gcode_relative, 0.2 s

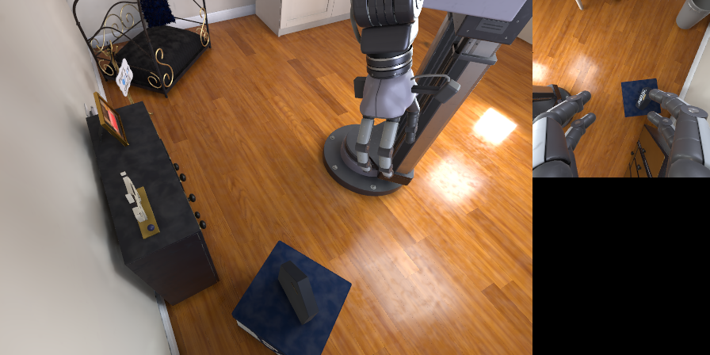R 138 752 849, -35 13 -93, 34 94 0, 82, tips 18 -50 147, 18 48 147, -18 48 147, -18 -48 147. Camera 254 1135 1225, 16 -56 -82, -95 -31 3

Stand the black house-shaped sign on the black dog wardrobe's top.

G91 G1 X14.6 Y29.1 Z11.1 A1.8 B5.7 C-5.1 S70.2
M100 (thumb) 0.0 5.3 0.1
M100 (index) 0.0 2.6 0.0
M100 (middle) 0.0 2.6 0.0
M100 (ring) 0.0 -2.4 0.0
